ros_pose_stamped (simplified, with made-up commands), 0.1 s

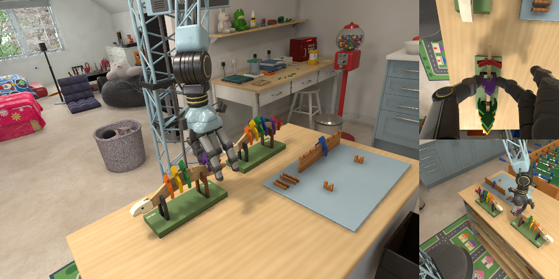R 645 -380 136, 3 0 -100, 100 -3 3, 27, tips 0 -27 175, 30 95 176, 0 24 177, -30 95 176. Camera 1201 -792 542, -71 55 -44, 65 75 -10
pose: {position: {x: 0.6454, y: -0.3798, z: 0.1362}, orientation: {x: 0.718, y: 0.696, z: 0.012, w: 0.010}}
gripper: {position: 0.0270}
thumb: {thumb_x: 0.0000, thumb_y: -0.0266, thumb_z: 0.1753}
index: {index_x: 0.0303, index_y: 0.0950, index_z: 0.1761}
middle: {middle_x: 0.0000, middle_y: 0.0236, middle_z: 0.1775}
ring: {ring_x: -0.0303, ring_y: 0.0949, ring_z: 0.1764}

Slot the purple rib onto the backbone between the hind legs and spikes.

pose: {position: {x: 0.6456, y: -0.3800, z: 0.1351}, orientation: {x: 0.718, y: 0.696, z: 0.013, w: 0.014}}
gripper: {position: 0.0123}
thumb: {thumb_x: 0.0000, thumb_y: -0.0076, thumb_z: 0.1683}
index: {index_x: 0.0303, index_y: 0.0947, index_z: 0.1762}
middle: {middle_x: 0.0000, middle_y: -0.0064, middle_z: 0.1645}
ring: {ring_x: -0.0303, ring_y: 0.0948, ring_z: 0.1764}
